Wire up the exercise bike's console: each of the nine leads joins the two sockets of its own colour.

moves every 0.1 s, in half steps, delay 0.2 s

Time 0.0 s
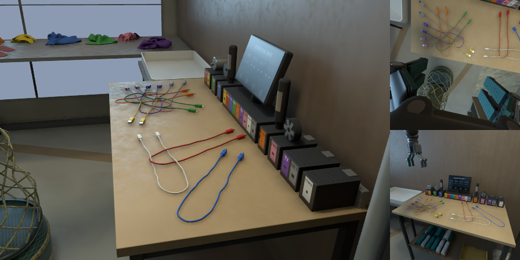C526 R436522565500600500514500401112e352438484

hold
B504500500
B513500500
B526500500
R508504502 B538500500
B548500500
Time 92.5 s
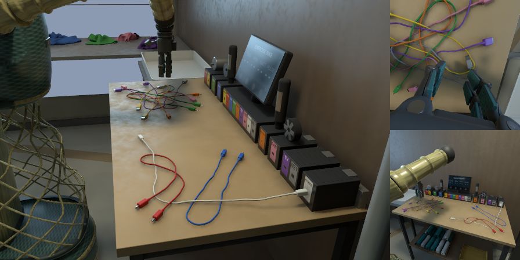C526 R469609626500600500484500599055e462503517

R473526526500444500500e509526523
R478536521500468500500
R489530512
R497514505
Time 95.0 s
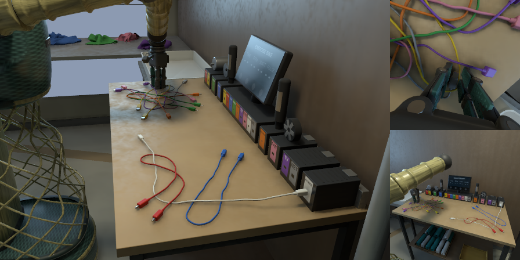C526 R462626632500600500445500583017e465514525

hold
hold
R499488498
R496476491
R494466476500502500500e494478467
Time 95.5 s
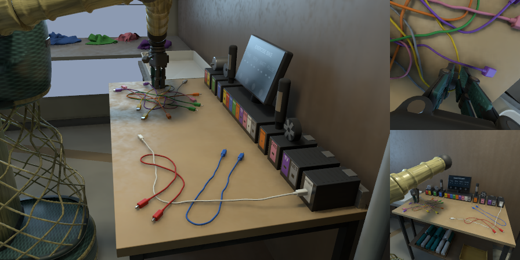C526 R461626632500600500445500583015e465513525

R492464459500506500500e492476452
R490462450500520500500e489470448
R490462450500538500500e486464449
R489456456499558502500e482458456
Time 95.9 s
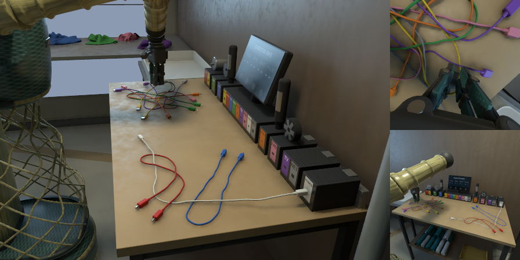C526 R460619625500600501448500585015e463508516

R492452461498572501500e481454462
R501450465498580501500e479452468
R512450470500580500500e477452469
R522450473500580500500e476456471
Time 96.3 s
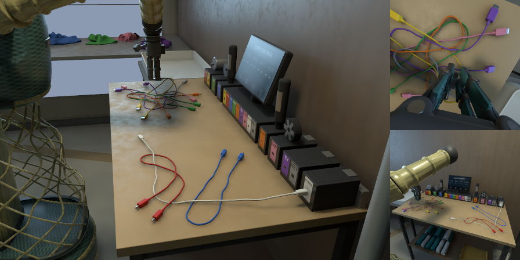C526 R458609616500600500491500600015e459498507

R528450472498582501500e478460474
R532450473498582501500e475456475
R531452475500580500500e475456477
R527454476500572500500e474456481
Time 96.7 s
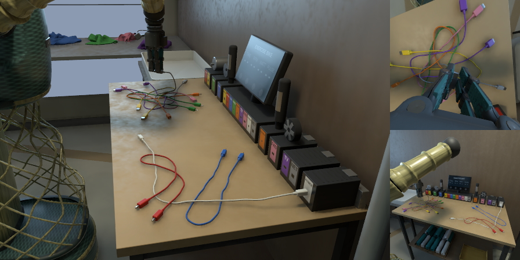C526 R463598609500600500550500586015e454489501

R524460479500564500500e477464486
R518472486498546499500e484476490
R510482492498528499500
R505492497500514500500
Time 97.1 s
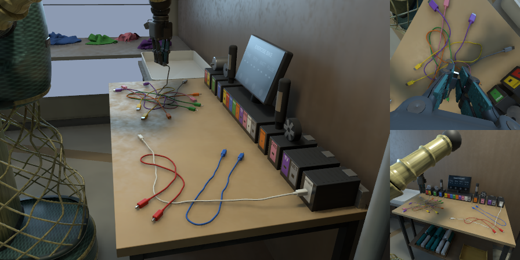C526 R469589604500600501587500550015e449481497

R502498499500504500500
R500500500
hold
hold
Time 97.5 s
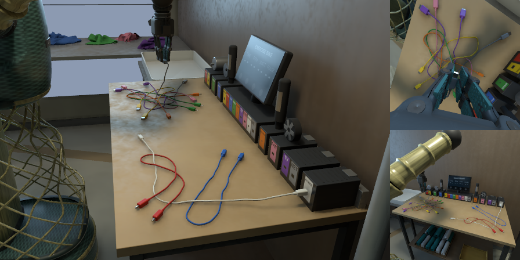C526 R470588604500600500591500542015e448480497

hold
R501498498500514500500
R501498498500534500500
R501498498500556500500e491480510
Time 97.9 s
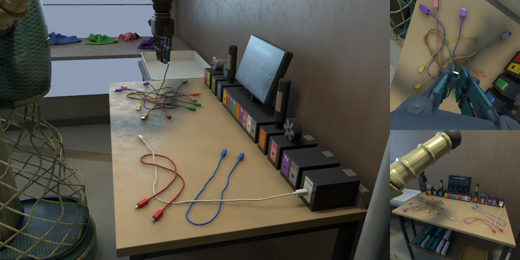C526 R470588604500600500591500541015e448479497

R502498499500574500500
R503500497500584500500e484466521
R503498497498586499500
R501498496498586499500e479464524
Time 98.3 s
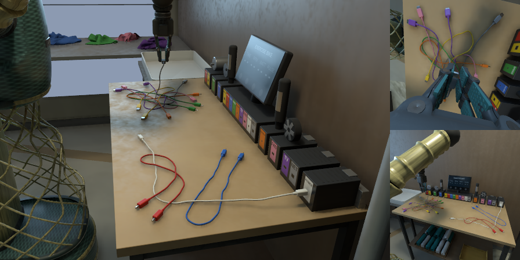C526 R470587603500600501600500496015e445473500

R502496499500586500500
R502498499500586500500
R503498497500586500500e475460531
R501498496500586500500
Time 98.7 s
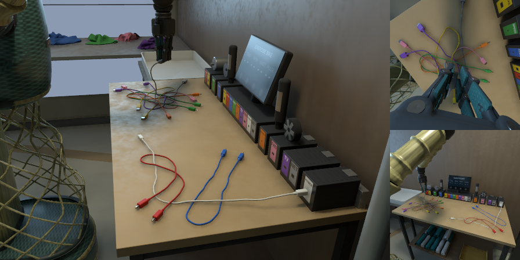C526 R471587602500600500572500431015e440465506

R503498497500586500500e474462535
R503498497500586500500
R503498497498586499500e471462542
R501498498498586499500
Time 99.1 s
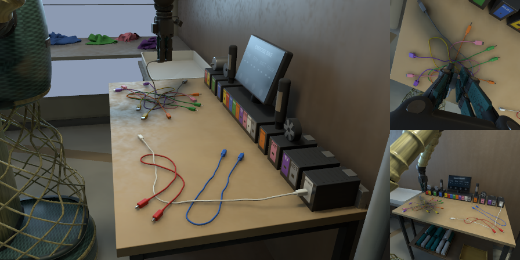C526 R472587601500600500523500403015e435456514

R501498498500586500500
R501500496500586500500e467464547
R503500497500586500500
R503498497500586500500
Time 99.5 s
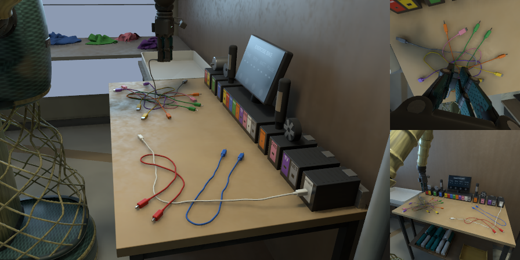C526 R472586601500600500460500409015e428448524

R503498497500586500500e465472555
R501498496498586499500
R503498497498584499500e465478557
R503498497500584500500
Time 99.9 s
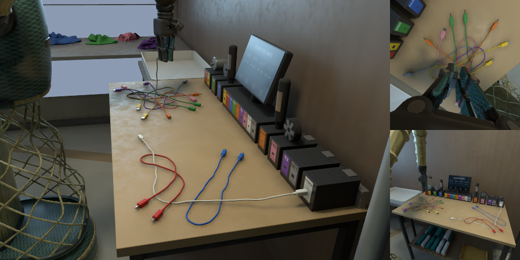C526 R473586600500600500412500452015e420442537

R503498497500586500500
R501500496500586500500e464486561
R501500498498586499500
R503498497498586499500e466492559
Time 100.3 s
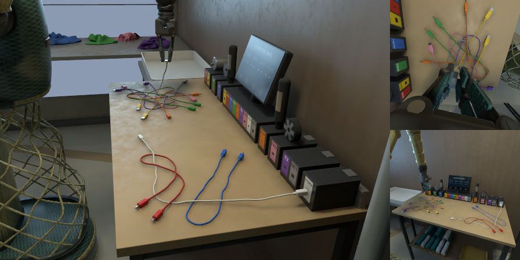C526 R474586599500600500401500515015e412438549

R503498497500586500500
R501500496500586500500
R501500496500574500500e463502569
R500500500498542499500
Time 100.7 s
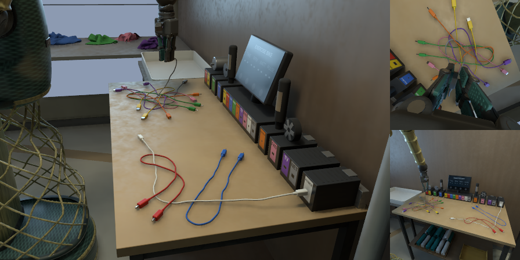C526 R475586598500600500430500572015e405437563

hold
hold
hold
hold
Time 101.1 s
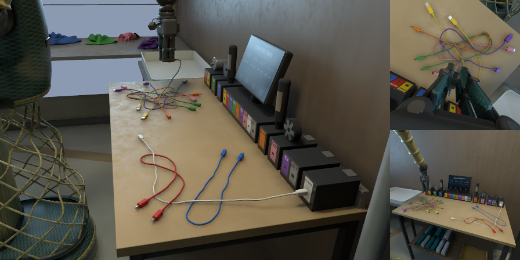C526 R475586598500600500452500588015e402438569

R499498502500500500500
hold
hold
hold
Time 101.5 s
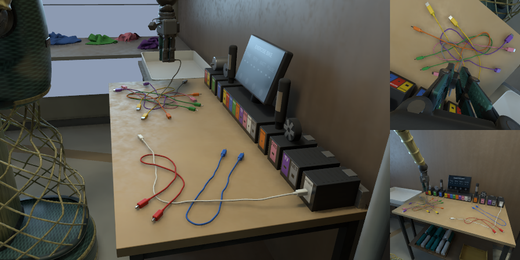C526 R475585598500600500452500588015e402438569

hold
R500500500
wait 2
R500498500
R501498496500494500500
R503500490502482501500
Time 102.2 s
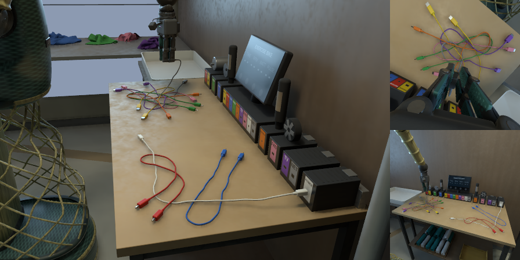C526 R475585597500600500452500588015e402438569

R507504479502462501500
R513504464500438500500e537498431
R517504457500424500500e543502414
R518506453502418501500e544506408
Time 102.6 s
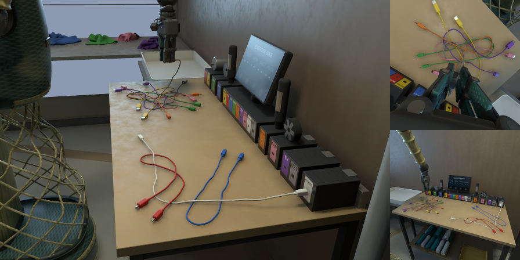C526 R476586594500600500434500575015e407437560

R518508453501416498500e543510406
R519512451501416498500
R519518449500416500500
R522522448500416500500
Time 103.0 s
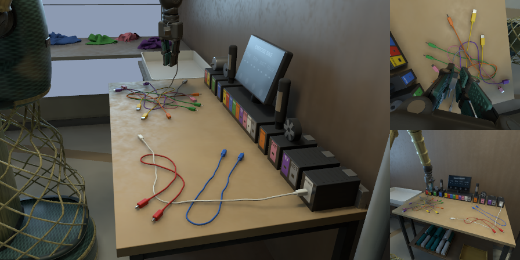C526 R480588584500600500403500523015e416439539

R521530443500416500500e545536404
R521536441500416500500e546542400
R522548440500420500500e546550409
R521564441501426498500e547558423
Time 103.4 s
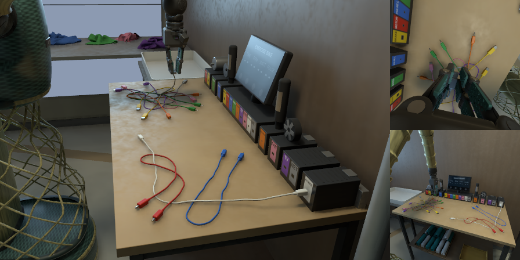C526 R484593572500600500408500460015e426447518

R518578447501440498500e548560444
R514586452500456500500e548560465
R512586460500468500500e544558482
R512582468501478498500e539554492
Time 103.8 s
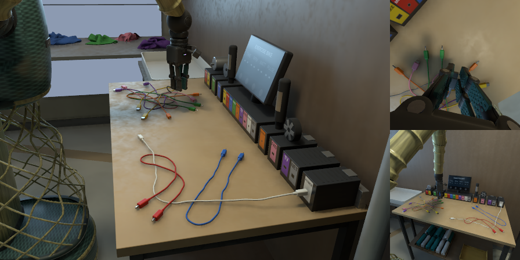C526 R488608560500600501439500421015e437460505

R510564478499486498500e531542500
R507540489e521526506
R502520499500498500511e511512507
R499506502500500500500e503504505
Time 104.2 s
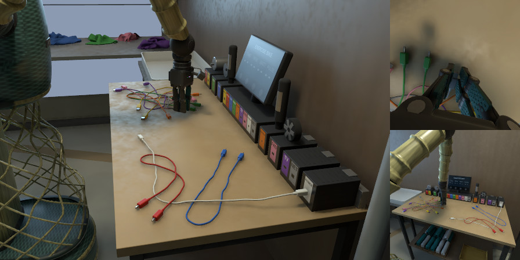C526 R491624554500600500452500413015e443470504

hold
hold
hold
hold
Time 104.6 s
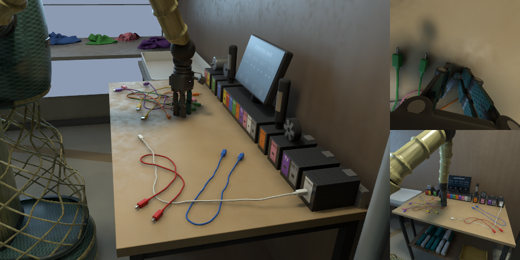C526 R491626554500600500452500412026e444470504

R500500500
hold
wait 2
R498484499
R499464502500500500503
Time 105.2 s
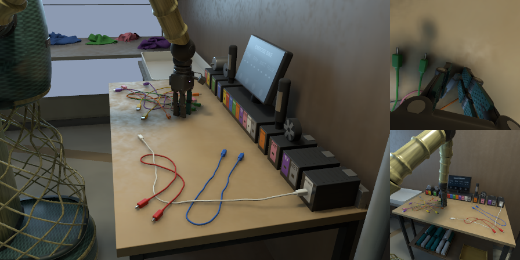C526 R491626554500600500452500412026e444470504

R503442511
R509432527500498500513e478472490
R522446559500494500500e496490514
R535468590500492500514e516508543
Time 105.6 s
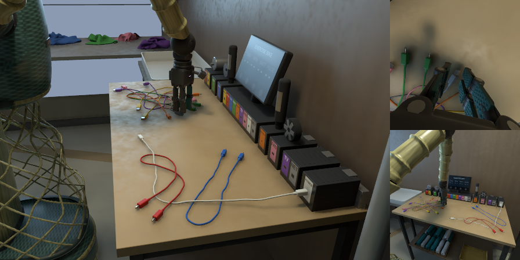C526 R492617555500600500452501412032e439465502

R539488605499492502500e527522563
R537500603500492500503e530530566
R526516575500494500500
R515530545
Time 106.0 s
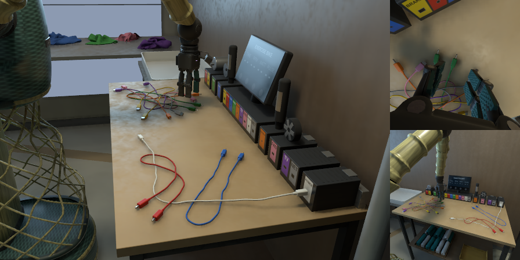C526 R499611574499600500457500410056e444468514

R509526521
R504514507
R499502502
hold
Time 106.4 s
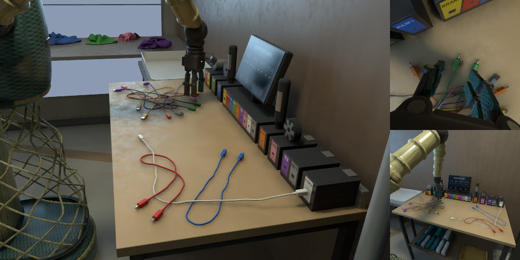C526 R503616583499600500459499409056e448473520

hold
hold
hold
R501510498500502500469
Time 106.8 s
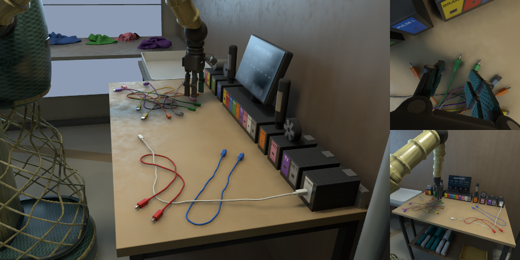C526 R502616583500600500459500409056e448473520

R501526498500504500468
R502542499500504500500
R502548499500504500479e516526510
R501538498501504498500e513522507
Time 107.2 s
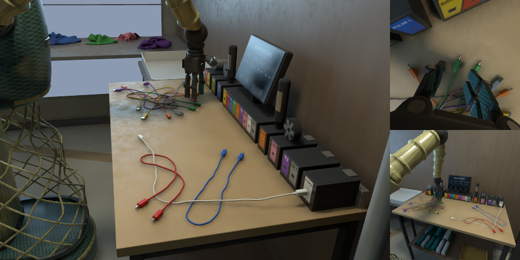C526 R503621583500600500457500410023e449475522

R499522498
R498508499
hold
hold
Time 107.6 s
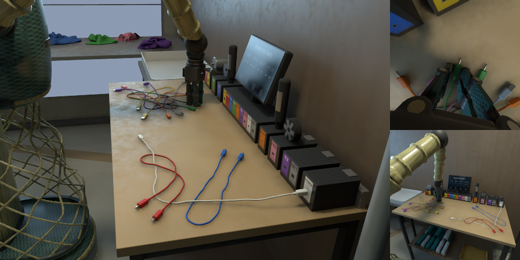C526 R503627582500600500455500411023e451479523

R500498500500500500477
hold
hold
hold
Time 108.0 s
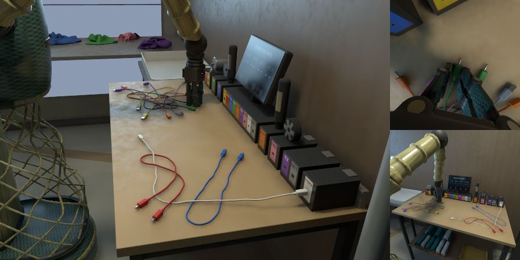C526 R503627582500600500455500411015e451479523

hold
R500500500
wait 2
R498488499
R493470496
R480446491500504500500
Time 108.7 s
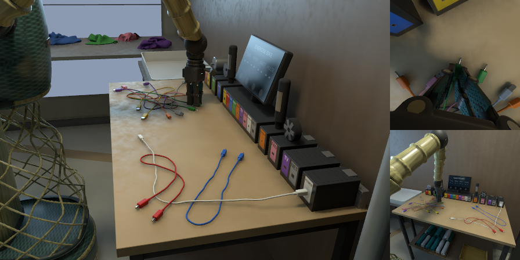C526 R503626582500600500455500411012e451478523

R465428485500512500500e461440475
R447422474499532502500
R430430465499554502500
R421448461498568501500
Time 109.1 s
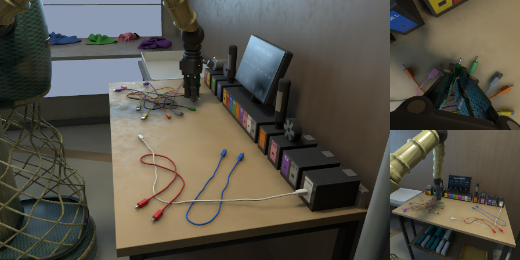C526 R497614579501600501449501414012e442465519

R419464462498578501500e431424528
R419480462499582502500
R420492459499582502500
R418504458499580502500
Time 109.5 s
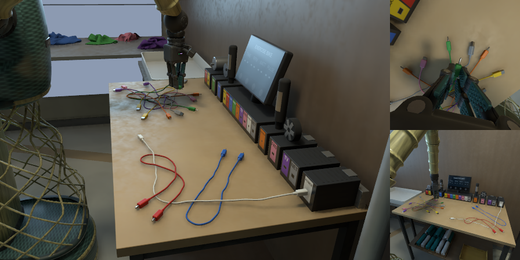C526 R478604570501600501409501458012e427448524

R415514459499580502500
R414528459498576501500e472480553
R416542458498568501500e489494551
R423560461499550502500
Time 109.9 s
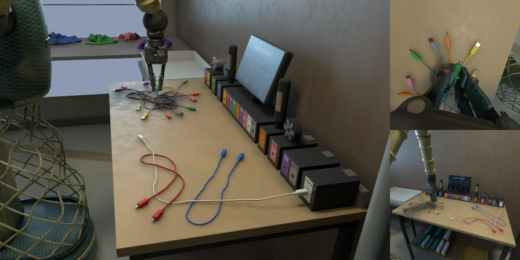C526 R462605562501600501401501510012e417440535

R434570468500530500500
R452570477500514500500
R469560486
R484542492
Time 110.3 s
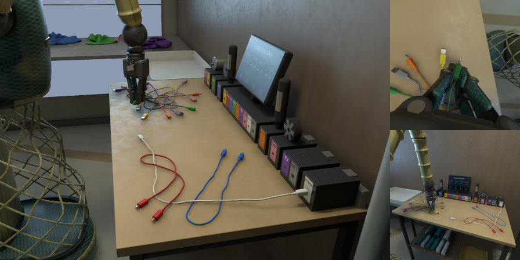C526 R447619555500600500409500541012e423446544

R491524496500500500511
R496510501
R498502501
hold
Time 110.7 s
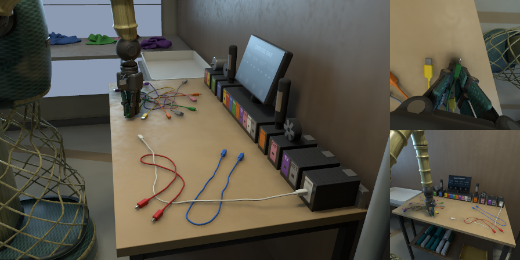C526 R444627553500600500409500542023e428451547

hold
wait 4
R500484500
R500464500500498500500
R499442504500492500500
